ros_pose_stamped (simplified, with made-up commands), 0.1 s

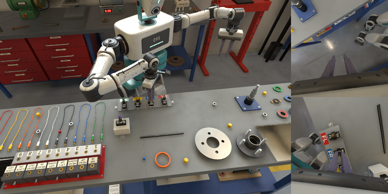R 302 -166 59, 0 0 -100, 53 -85 0, 13. L 360 400 142, 0 0 -100, -79 -61 0, 34. Base. Camera 839 -594 797, -55 40 -73, 61 79 -3
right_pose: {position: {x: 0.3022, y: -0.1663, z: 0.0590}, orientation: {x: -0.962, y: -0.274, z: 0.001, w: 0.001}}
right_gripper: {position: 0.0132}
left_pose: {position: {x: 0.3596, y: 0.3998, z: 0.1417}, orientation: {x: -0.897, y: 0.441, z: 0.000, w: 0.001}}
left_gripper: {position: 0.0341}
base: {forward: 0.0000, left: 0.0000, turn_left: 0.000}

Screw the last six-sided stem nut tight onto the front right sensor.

right_pose: {position: {x: 0.3023, y: -0.1662, z: 0.0589}, orientation: {x: -0.999, y: -0.054, z: 0.001, w: 0.001}}
right_gripper: {position: 0.0000}
left_pose: {position: {x: 0.3598, y: 0.3997, z: 0.1421}, orientation: {x: -0.897, y: 0.441, z: -0.001, w: 0.001}}
